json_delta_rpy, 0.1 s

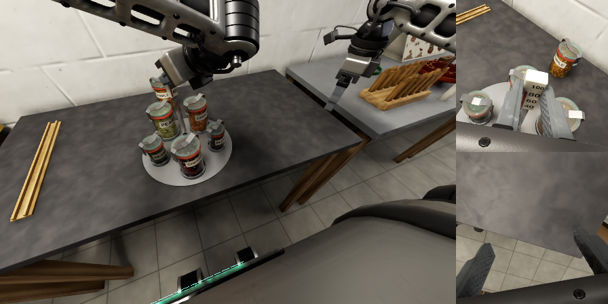R 390 -465 161, 0 0 -100, 54 -84 0, 93. L 491 -24 251, 71 47 -53, 56 -83 0, 21. Base. Head -20 52. Camera 111 -26 424, 58 -21 -78, -34 -94 0

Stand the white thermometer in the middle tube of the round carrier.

{"left": {"position": {"x": 0.2, "y": -0.1, "z": -3.8}, "grip": 0.00}}
